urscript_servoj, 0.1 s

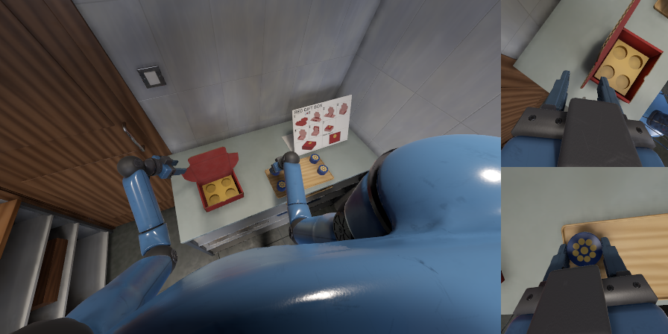R joints 21 5 89 9 -74 -25, 525 -348 67, 37 2 -93, 5 -100 0, 56. L joints 3 17 100 30 -94 -60, 602 137 246, 37 -47 -80, -88 -46 -13, 50. Torso joints 785. Base. Camera 96 -25 897, 50 -19 -84, -35 -94 0
servoj([0.3616, 0.0836, 1.5541, 0.1567, -1.2859, -0.4331]) # right
rq_move(104) # right
servoj([0.0604, 0.2967, 1.7518, 0.5170, -1.6387, -1.0449]) # left
rq_move(120) # left
set_torso([0.785])
set_base([0.000, 0.000, 0.0000])

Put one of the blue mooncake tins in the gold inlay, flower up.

servoj([0.3082, 0.0709, 1.6814, 0.1346, -1.3919, -0.3633]) # right
rq_move(115) # right
set_base([0.000, 0.000, 0.0001])
